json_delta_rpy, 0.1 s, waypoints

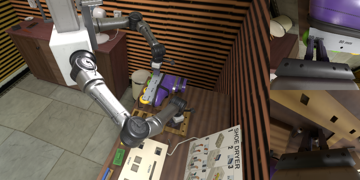R 482 -399 13, 0 0 -100, 10 -99 0, 21. L 487 -43 119, 0 0 -100, -58 -82 0, 12. Base. Camera 150 -894 878, 14 68 -72, 97 -23 -3

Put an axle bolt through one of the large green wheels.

{"right": {"position": {"x": 0.8, "y": 0.1, "z": -0.2}, "grip": 0.09}, "left": {"position": {"x": 0.0, "y": 0.1, "z": 0.0}, "rotation": {"roll": 0.0, "pitch": 0.0, "yaw": 0.5}, "grip": 0.20}, "base": {"forward": 0.1, "left": 0.3, "turn_left": 0.0}}
